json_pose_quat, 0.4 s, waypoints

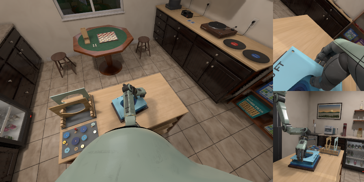R 663 -126 86, 0 -2 -100, 38 -93 2, 40, tips 19 23 149, 30 83 150, 9 83 149, -13 52 67. Base. Camera 103 -11 954, 59 -9 -81, -15 -99 0
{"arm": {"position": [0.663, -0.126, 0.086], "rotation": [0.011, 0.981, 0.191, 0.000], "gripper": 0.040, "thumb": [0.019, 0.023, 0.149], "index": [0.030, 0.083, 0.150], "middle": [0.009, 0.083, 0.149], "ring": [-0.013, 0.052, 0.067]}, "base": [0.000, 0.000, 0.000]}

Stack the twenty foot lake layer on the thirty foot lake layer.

{"arm": {"position": [0.664, -0.125, 0.078], "rotation": [0.008, 0.983, 0.183, 0.001], "gripper": 0.026, "thumb": [0.022, 0.057, 0.139], "index": [0.029, 0.067, 0.146], "middle": [0.007, 0.069, 0.145]}}
